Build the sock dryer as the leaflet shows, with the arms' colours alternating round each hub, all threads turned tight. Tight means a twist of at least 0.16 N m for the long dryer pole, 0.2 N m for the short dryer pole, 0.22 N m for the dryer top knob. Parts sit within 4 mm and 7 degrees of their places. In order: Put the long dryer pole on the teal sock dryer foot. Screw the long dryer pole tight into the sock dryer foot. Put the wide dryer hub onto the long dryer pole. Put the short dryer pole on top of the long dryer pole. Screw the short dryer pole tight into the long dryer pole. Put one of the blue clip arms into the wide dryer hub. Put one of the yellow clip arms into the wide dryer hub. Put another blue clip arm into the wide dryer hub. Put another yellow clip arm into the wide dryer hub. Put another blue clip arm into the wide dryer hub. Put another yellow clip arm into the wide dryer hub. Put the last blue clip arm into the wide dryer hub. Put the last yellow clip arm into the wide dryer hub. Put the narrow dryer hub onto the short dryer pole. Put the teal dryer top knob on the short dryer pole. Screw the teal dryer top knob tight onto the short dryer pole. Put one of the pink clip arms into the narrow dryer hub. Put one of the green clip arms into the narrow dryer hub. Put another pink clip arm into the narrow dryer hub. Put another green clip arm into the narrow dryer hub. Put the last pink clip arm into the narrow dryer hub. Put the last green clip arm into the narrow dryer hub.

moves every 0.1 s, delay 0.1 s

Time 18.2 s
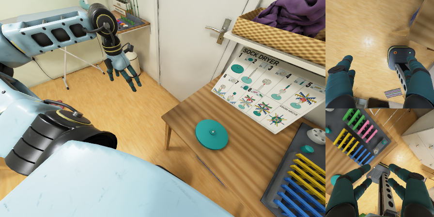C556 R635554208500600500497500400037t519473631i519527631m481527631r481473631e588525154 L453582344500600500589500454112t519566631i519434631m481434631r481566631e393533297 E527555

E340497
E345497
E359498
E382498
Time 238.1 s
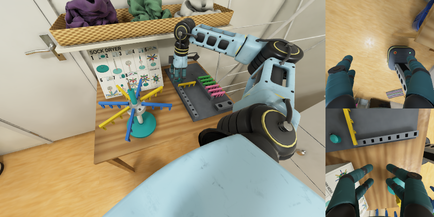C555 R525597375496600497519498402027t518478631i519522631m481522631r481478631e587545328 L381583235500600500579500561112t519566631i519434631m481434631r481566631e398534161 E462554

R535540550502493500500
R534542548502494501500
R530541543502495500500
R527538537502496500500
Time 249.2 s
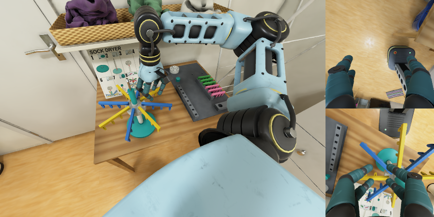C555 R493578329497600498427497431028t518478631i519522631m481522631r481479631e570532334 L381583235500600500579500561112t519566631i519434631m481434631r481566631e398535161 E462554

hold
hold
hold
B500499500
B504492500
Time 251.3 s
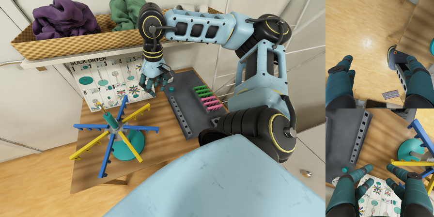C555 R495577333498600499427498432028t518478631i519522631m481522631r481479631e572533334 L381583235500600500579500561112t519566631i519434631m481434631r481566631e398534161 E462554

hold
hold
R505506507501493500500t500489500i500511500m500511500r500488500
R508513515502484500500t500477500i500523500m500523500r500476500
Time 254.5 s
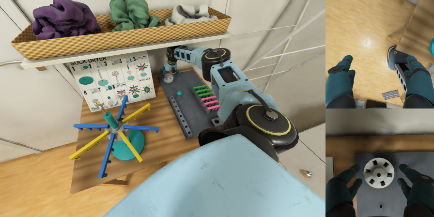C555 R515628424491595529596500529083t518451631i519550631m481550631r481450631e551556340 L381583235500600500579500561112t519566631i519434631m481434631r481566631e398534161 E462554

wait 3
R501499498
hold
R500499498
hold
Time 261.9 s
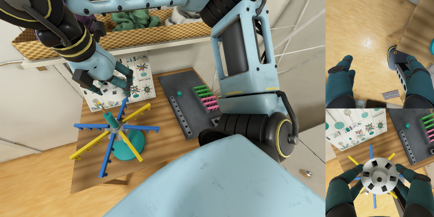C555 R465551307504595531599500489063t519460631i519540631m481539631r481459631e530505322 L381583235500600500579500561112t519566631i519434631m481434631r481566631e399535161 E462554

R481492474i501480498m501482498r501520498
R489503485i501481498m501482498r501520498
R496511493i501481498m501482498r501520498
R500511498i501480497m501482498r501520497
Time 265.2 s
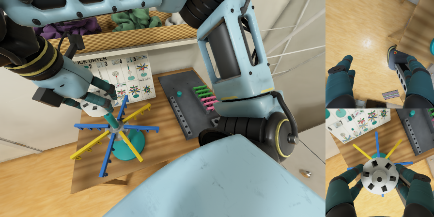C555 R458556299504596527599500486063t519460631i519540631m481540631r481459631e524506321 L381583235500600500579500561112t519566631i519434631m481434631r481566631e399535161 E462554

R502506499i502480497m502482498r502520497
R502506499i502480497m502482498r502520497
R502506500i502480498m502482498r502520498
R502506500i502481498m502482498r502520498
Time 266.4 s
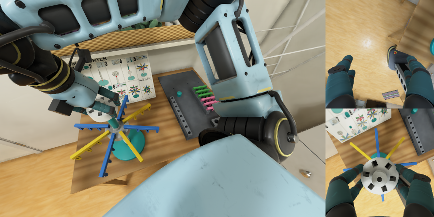C555 R459562299503596527599500486064t519460631i519540631m481540631r481459631e523508322 L381583235500600500579500561112t519566631i519434631m481434631r481566631e399535161 E462554

R502506500i502480497m502482498r502520497
R501506500i502480497m502482498r502520497
R501506500i502481497m502482498r502520497
R501506500i502481498m502482498r502520498
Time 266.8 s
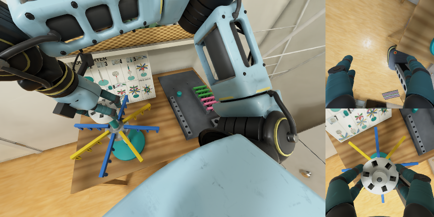C555 R458565298504596527599500486063t519460631i519540631m481540631r481459631e523509323 L381583235500600500579500561112t519566631i519434631m481434631r481566631e399535161 E462554

R502506500i502481498m502482498r502519498
R502506500i502481498m502482498r502519498
R502504500i502481498m502482498r502519498
Ri502481498m502482498r502519498
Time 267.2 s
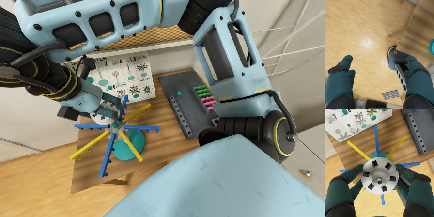C555 R459567299504596527599500486064t519460631i519540631m481540631r481459631e522510323 L381583235500600500579500561112t519566631i519434631m481434631r481566631e399535161 E462554

Ri502481498m502482498r502519498
Ri502481497m502482498r502519498
Ri502481497m502482498r502520498
Ri502481498m502482498r502519498
Rt500505500i501490499m501491499r501510499
Rt500499500i500501500m500499500r500500499
Rt500498500i500502500m500502500r500498500
Rt500496500i500504500m500504500r500496500
Rt500493500i500507500m500508500r500493500
Rt500493500i500507500m500508500r500493500
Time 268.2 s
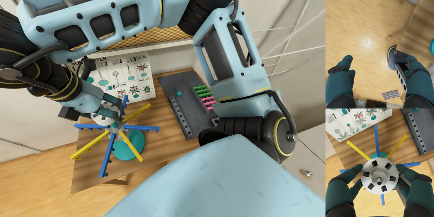C555 R459567299504596527599500486071t519456631i519543631m481543631r481456631e522510323 L381583235500600500579500561112t519566631i519434631m481434631r481566631e399535161 E462554

R501499499t500497500i500504500m500505500r500497500
Rm500501500
R501495499
R502489500
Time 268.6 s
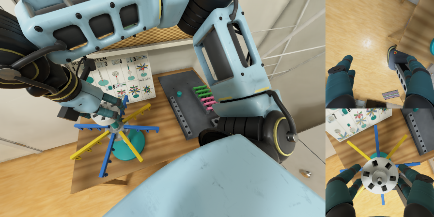C555 R458567298504596527599500486080t519452631i519548631m481548631r481451631e522510323 L381583235500600500579500561112t519566631i519434631m481434631r481566631e399535161 E462554

R502482500
R502479500
R502482500
R502489500
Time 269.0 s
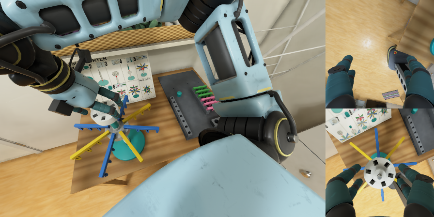C555 R459561298503596527599500487080t519452631i519548631m481548631r481451631e523508322 L381583235500600500579500561112t519566631i519434631m481434631r481566631e399535161 E462554

hold
R501499500
hold
hold
R504496505499501500500t500512500i500488500m500488500r500513500
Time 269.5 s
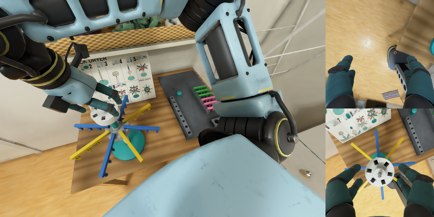C555 R459560298504596527599500486080t519452631i519548631m481548631r481451631e523508322 L381583235500600500579500561112t519566631i519434631m481434631r481566631e399535161 E462554

R507493512499502501500e511498503
R513493524497505502500t500512500i500488500m500488500r500512500
R518497535497506502500t500501500i500498500m500498500r500502500
R522503540496505501500t500509499i500486498m500486498r500514498
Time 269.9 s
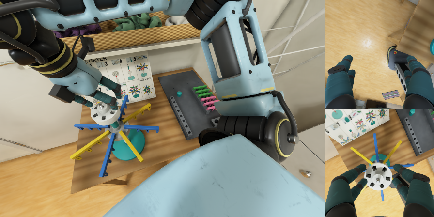C555 R461558304503597524598501483056t519464631i519536631m481537631r481464631e527507323 L381583236500600500579500561112t519566631i519434631m481434631r481566631e399535161 E462554

R525508542496501501500t500505500i500495500m500495500r500505500
R530516542496493499500t500502500i500498500m500498500r500502500
R536524543496484497500t500512497i500482496m500482496r500517496
R542533543496475496500t500501500i500500501m500500501r500500501
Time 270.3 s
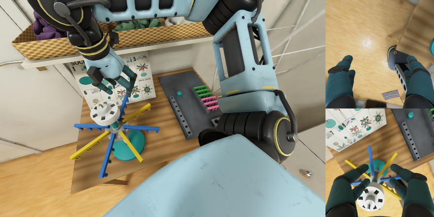C555 R472563321502598518599500488041t519471630i519528630m481528630r481472630e544516332 L381583235500600500579500561112t519566631i519434631m481434631r481566631e399535161 E462554

R546539544496469495500i500503501m500503501e553534513
R549543542497464494500
R549545540497460494500i500504500m500504500
R549547538497457494500t500499500r500498500
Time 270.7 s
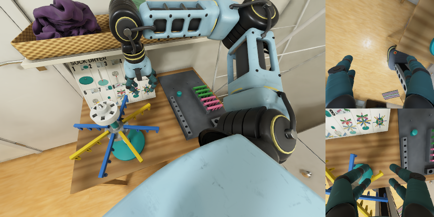C555 R488577336501599514595494530043t519470631i519530631m481530631r481470631e563528336 L381583235500600500579500561112t519566631i519434631m481434631r481566631e398535161 E462554

R549548538497456494500
R549548537498456494500
R549548538498457495500
R548548538497458495500
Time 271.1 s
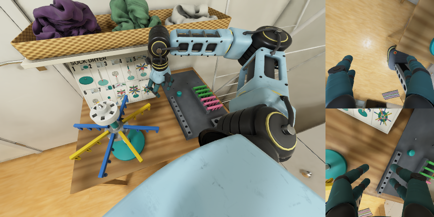C555 R503593347501599511571491570044t519470631i519530631m481530631r481469631e577538333 L381583235500600500579500561112t519566631i519434631m481434631r481566631e398535161 E462554

R547547540497458496500
R546546542497460497500
R545546544497462498500
R542542545496467498500
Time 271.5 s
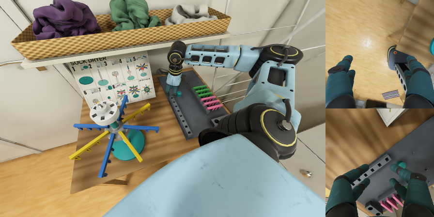C555 R522612364500600506522494597044t519470631i519530631m481530631r481469631e589548326 L381583235500600500579500561112t519566631i519434631m481434631r481566631e398535161 E462554

R538538544496472499500
R531530539497478499500e494501506
R524524532498483500500e492499507
R517517524499487500500e491499507
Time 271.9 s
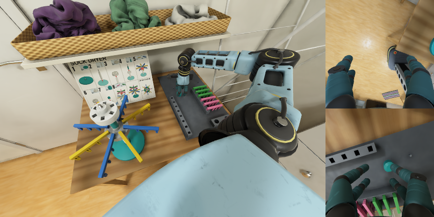C555 R533623376500600501494499600044t519470631i519530631m481530631r481469631e589550326 L381583235500600500579500561112t519566631i519434631m481434631r481566631e398535161 E462554

R512512518499491500500e492501506
R507507511500495500500e495501504
Re498500502
hold
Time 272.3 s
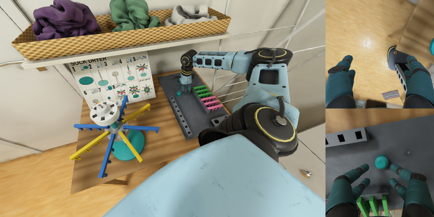C555 R537628382500600500484500599044t519470631i519530631m481530631r481469631e586550328 L381583235500600500579500561112t519566631i519434631m481434631r481566631e398535161 E462554

hold
R500499499500500500500
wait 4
R500499499
R499499499
hold
hold
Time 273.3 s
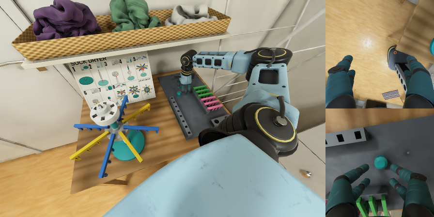C555 R537628382500600500483500599044t519470631i519530631m481530631r481469631e586550328 L381583235500600500579500561112t519566631i519434631m481434631r481566631e398535161 E462554

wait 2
R500502500
R499504500
R499506501
R500506500
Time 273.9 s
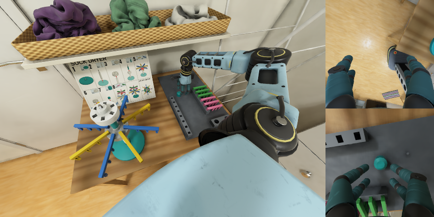C555 R536629383500600500483500599044t519470631i519530631m481530631r481469631e585550329 L381583235500600500579500561112t519566631i519434631m481434631r481566631e398535161 E462554

R500506500
R500506499
R500506499
R500506499
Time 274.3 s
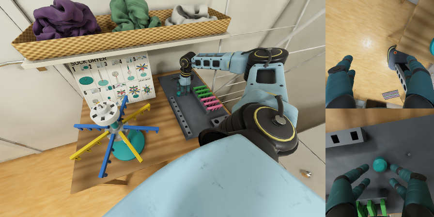C555 R536631383500600500483500599044t519470631i519530631m481530631r481469631e585550329 L381583235500600500579500561112t519566631i519434631m481434631r481566631e398535161 E462554

R501506499
R501506499
R501506500
R500506500
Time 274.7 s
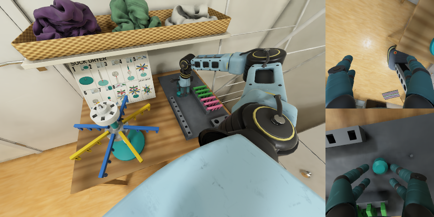C555 R536634383500600500483500599044t519470631i519530631m481530631r481469631e584551330 L381583235500600500579500561112t519566631i519434631m481434631r481566631e398535161 E462554

hold
R500502499
hold
hold
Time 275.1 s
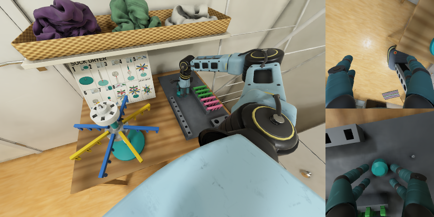C555 R536635383500600500483500599044t519470631i519530631m481530631r481469631e583551330 L381583235500600500579500561112t519566631i519434631m481434631r481566631e398535161 E462554

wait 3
R501498499t500511500i500488500m500488500r500512500
R501498500500499500500t500512500
Rt500505500i500495500m500495500r500505500
Rt500507497i500487495m500488496r500513495
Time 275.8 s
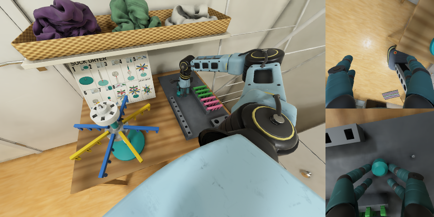C555 R536635383500600500483500599030t519477631i519524631m481523631r481477632e584551330 L381583235500600500579500561112t519566631i519434631m481434631r481566631e398535161 E462554

Rt500518492i500470486m500473487r500528486
Rt500527487i500459476m500463478r500537477
Rm500473483r500527483
Rt500526488i500460477m500479487r500521487
